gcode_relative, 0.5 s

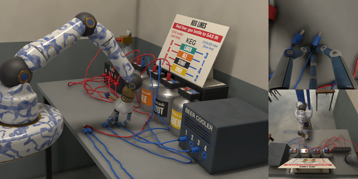R 533 158 778, -10 39 -91, 97 26 1, 18, tips 0 -18 147, 14 8 146, -13 8 145. Base. Camera -122 -1206 1478, 45 83 -33, 89 -46 6

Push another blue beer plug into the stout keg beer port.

G91 G1 X0.0 Y0.1 Z13.9 A0.0 B0.0 C0.5 S24.2
M100 (thumb) 0.0 0.9 0.4
M100 (middle) -0.8 0.7 1.2
